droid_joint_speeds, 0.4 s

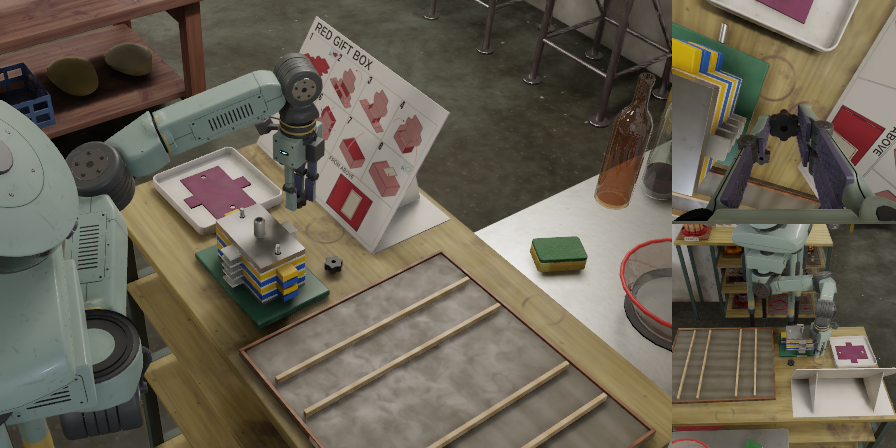R joints -87 109 77 80 73 105 -128, 621 382 99, 0 0 -100, 76 65 0, 31. Torso joints 557. Base. Camera 275 -860 1126, 24 72 -65, 95 -30 3

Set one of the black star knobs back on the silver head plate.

[-0.33, 0.07, -0.39, 0.29, -0.17, 0.28, -0.74, 0.79, 0.002, 0.000, 0.000, 0.000]
